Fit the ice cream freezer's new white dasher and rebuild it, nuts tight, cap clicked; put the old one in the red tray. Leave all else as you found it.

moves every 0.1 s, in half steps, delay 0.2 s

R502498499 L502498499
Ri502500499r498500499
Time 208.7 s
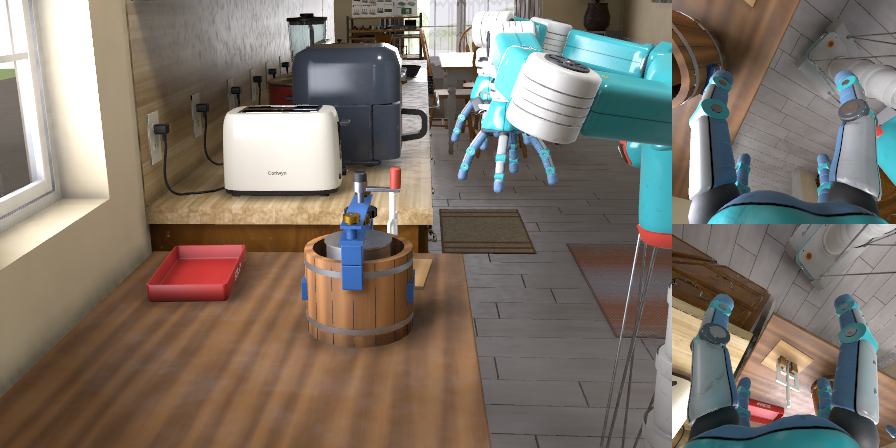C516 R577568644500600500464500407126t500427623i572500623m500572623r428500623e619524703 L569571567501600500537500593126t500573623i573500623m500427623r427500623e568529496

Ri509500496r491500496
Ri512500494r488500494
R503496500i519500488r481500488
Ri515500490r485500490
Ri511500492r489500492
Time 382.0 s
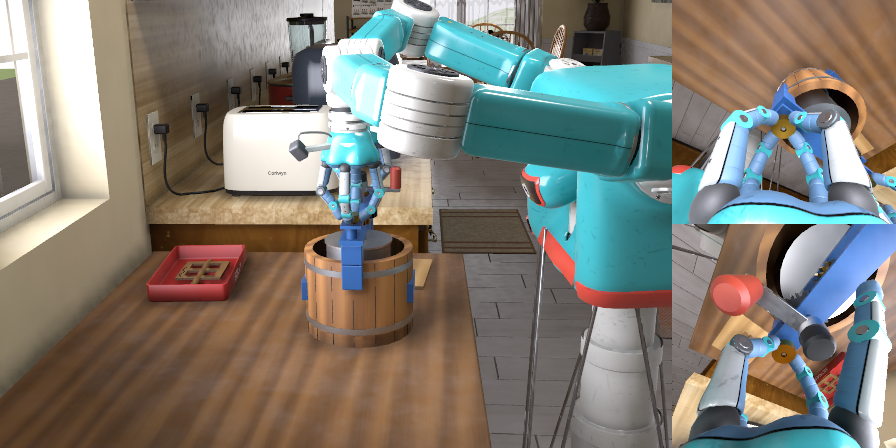C516 R511575575500600500407500537019t500485622i588500615m500517622r412500615e537512643 L504576535501600500406501533020t500516622i517500622m500483622r484500621e525528466

R503496500500516500500t500498500m500502500 L500496500500516500500t500502500i502500500m500498500r498500500
R503496500500434500500t500497500m500503500e497510502 L500496500500434500500t500503500i503500500m500498500r498500500
R503498500500398500500t500497500 L503496500500398500500
R502496499500392500500m500502500r499500500 L503498500500392500500
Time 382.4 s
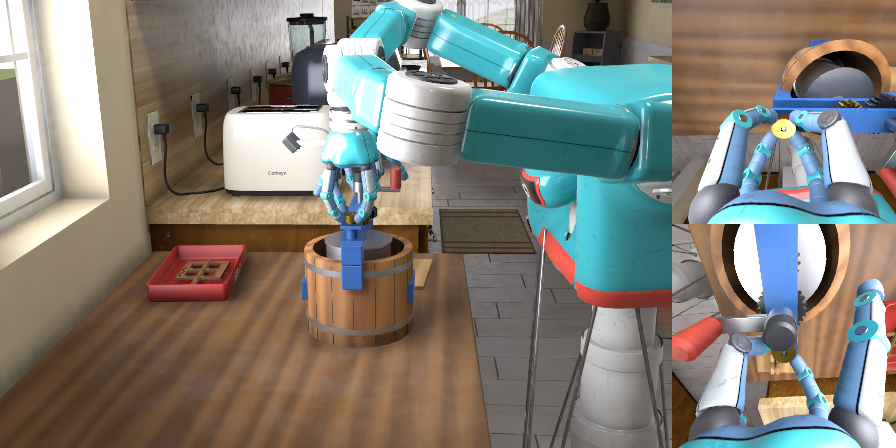C516 R511575575500600500439500579023t500483623i590500614m500519623r411500614e538508642 L504576535500600500435500576024t500518622i518500622m500481623r482500622e524529466

R503498500500392500500i500500499 L503498500500392500500
R503498500500390500500t500503501i506500495m500497501r494500495e494518505 L503498500502390499500t500498501i497500501m500503500r502500501
R503498500500390500500r495500496 L503496500502390499500t500497501r503500501
R502496499500398500500t500503500m500496500 L502496499500398500500t500497501
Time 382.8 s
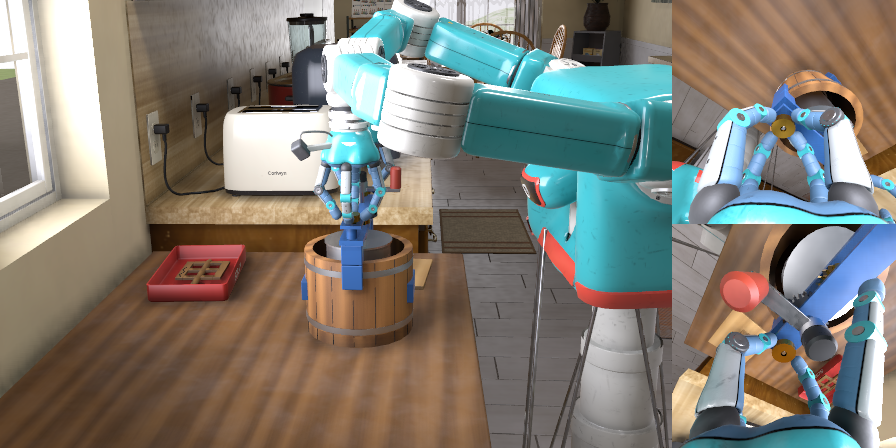C516 R511575575500600500400500501028t500480623i589500614m500521623r409500613e536514643 L504576535500600499400500496027t500520622i521500622m500480623r481500622e525527466

R500498500500438500500t500505498i501500499m500493497r499500499 L500498500498438501500t500496498i494500497m500507497r506500497
R501498502500490500500t500510494i498500502m500486492r503500502 L503498500500488500500t500490495i485500492m500516492r515500492
R502496499500544500500t500511494i494500505m500485492r505500505e505484496 L503498500500544500500t500490494i483500491m500518491r516500491
R502496499500586500500t500509495m500487493r505500504 L503496500500586500500t500492496i487500493m500514493r512500494
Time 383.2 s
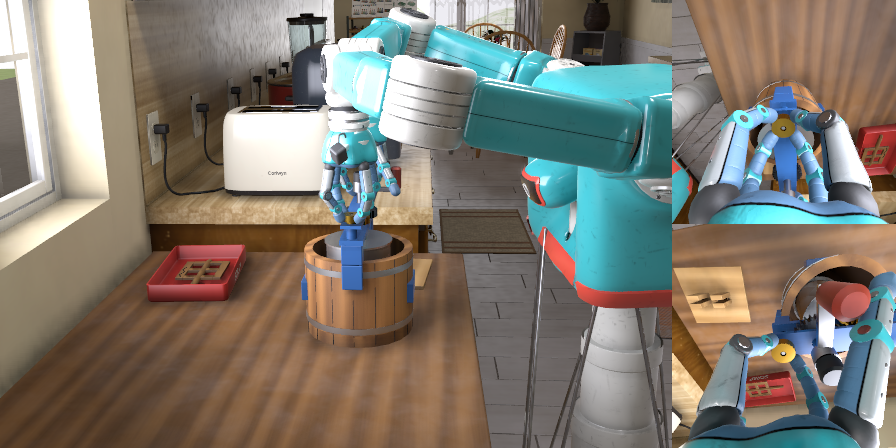C516 R511575575500600500416500446022t500483623i596500609m500518623r404500609e535517644 L504576535500600499418500442023t500518623i519500624m500482623r483500623e525525466

R503496500501604502500t500513494i494500504m500482491r505500504 L503496500500604500500t500492496i486500493m500515493r513500494
R503496500501608502500t500514492i495500504m500480489r505500504 L502496499500608500500t500491495i485500492m500515492r514500493
R503496500500610500500t500515492i494500504r506500504e508476494 L502496499501610502500m500516492
R503496500498608501500t500510495i496500502m500484492r503500502 L502496499500610503500t500493497i489500495m500512495r511500495
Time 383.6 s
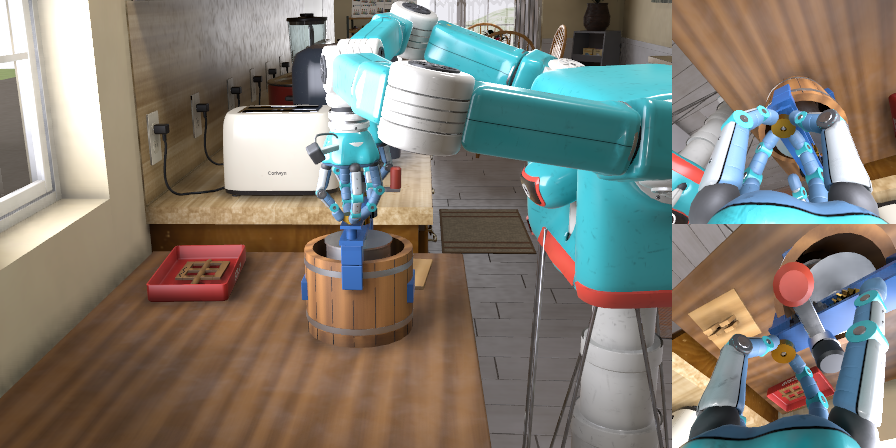C516 R511575575500600500400500507019t500484622i589500615m500517622r410500614e537513643 L504576535501600500400501502020t500517622i517500622m500483622r484500622e525528466

R503494500498610501500t500503499i500500499m500494498r499500499 L500494500498610501500t500498499i496500498m500504498r504500498
R503496500500594500500t500499500i504500497m500501500r496500497 L500496500500594500500t500501500i501500500m500499500r499500500
R503496500500516500500t500498500m500502500 L500496500500516500500t500502500i502500500m500498500r498500500
R503496500500436500500t500497500i502500499m500503500 L502496499500434500500t500504500i503500500m500497500r497500500
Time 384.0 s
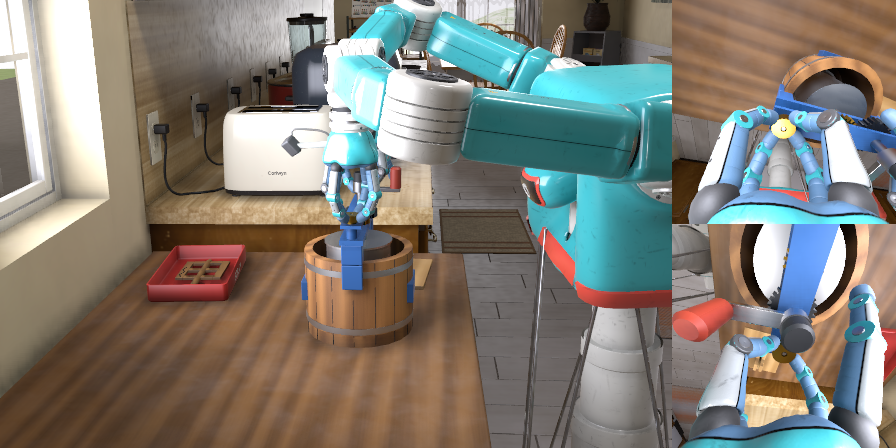C516 R511575575500600500430500572020t500484622i584500617m500517623r414500616e538509642 L504576535500600499427500569021t500517622i517500622m500483623r483500622e524529466

R503498500500398500500t500496500i501500500m500503499e494518505 L503496500500398500500
R502498499500390500500t500497500 L503498500500392500500t500502500
R502496499500390500500t500497500i502500499r498500499 L503498500500392500500t500501500i502500500m500498500r498500500
R501498502500392500500t500504500i507500494m500497501r493500495e495516504 L501496502500390500500t500498501i497500501m500503501r503500501
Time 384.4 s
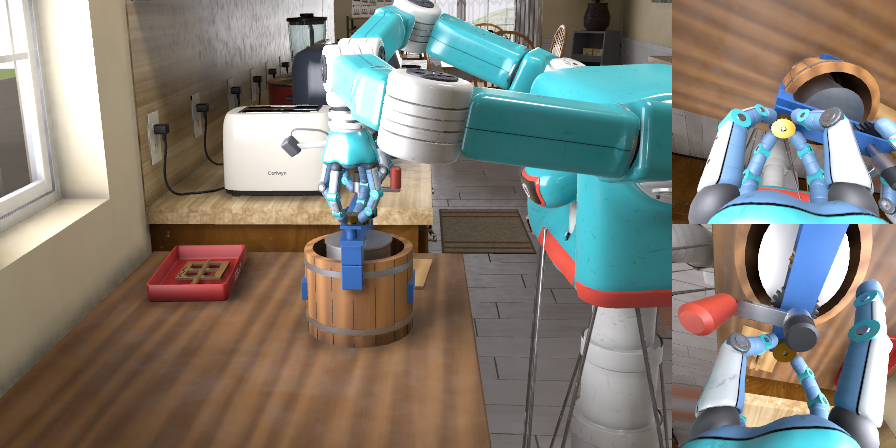C516 R511575576500600500414500551026t500481623i589500615m500520623r410500614e537511643 L504576535500600500411500546027t500520622i520500622m500480623r480500622e524529466

R501498502500392500500t500504500m500497501 L501496502500390500500t500497501m500504501e504482499
R503496500500398500500 L502498499501398502500m500504500
R503498500500438500500t500501500 L502498499501438502500t500499499i497500498m500504498r503500498
R502498499500488500500t500506497i501500499m500490495r500500499 L503498500500488500500t500495497i490500495m500511495r509500495
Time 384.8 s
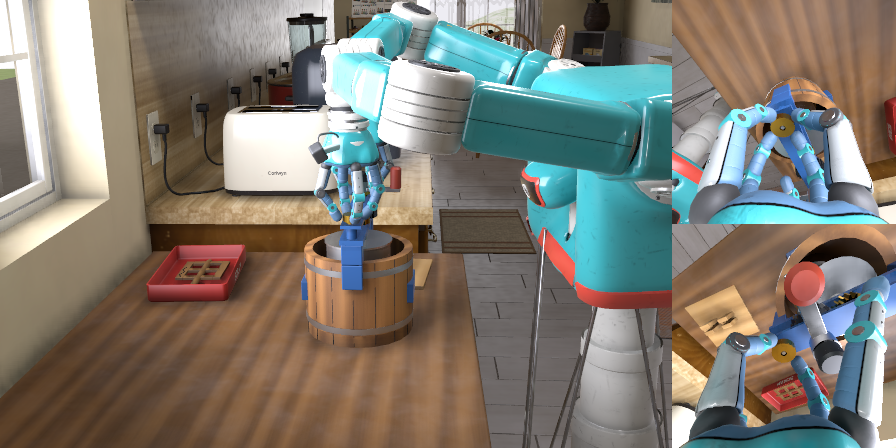C516 R511575575500600500405500470025t500481623i593500611m500520623r406500610e536514644 L504576535501600500406501466026t500520623i520500623m500480624r481500623e525526466

R502498499500544500500t500512493i498500502m500482490r502500502 L503496500500544500500t500491496i485500493m500515493r514500493
R502496499501586502500t500517491i495500504m500477487r505500504 L503496500500586500500t500490496i484500492m500516492r515500493
R503496500501604502500i494500505r505500504e506478495 L502496499500604500500t500491495i484500491m500516491r515500492
R503496500500608500500t500515492i494500504r505500504 L502496499498608501500t500491495i484500491m500516491r515500492
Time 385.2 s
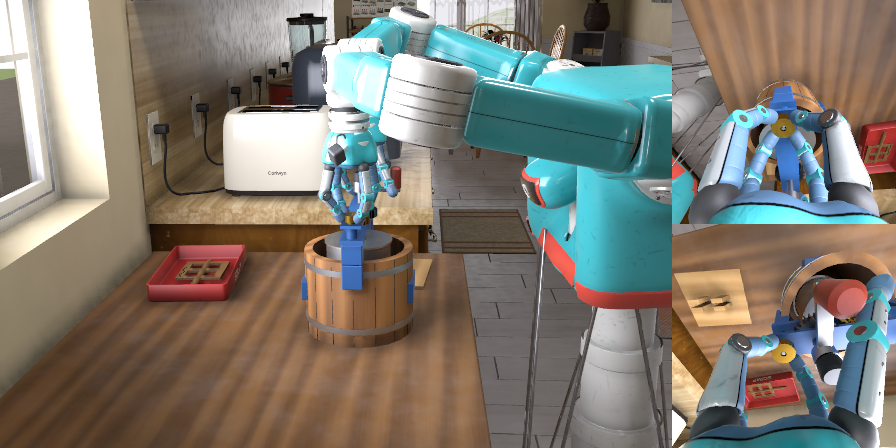C516 R511575575500600500409500459020t500484622i594500611m500517622r407500611e536516644 L504576535500600500411500454021t500517622i518500623m500483623r484500622e525525466

R503496500500610500500i495500504m500479488r505500504 L502496499498610501500t500490495i483500491m500517491r516500491
R502496499500606500500i496500503e508478494 L500494500500606500500t500489494i482500490m500519489r518500490
R503496500500592500500i495500503 L500494500500594500500i481500490
R503494500500574500500i498500501 L500494500498574501500t500487493i479500488m500521487r521500488
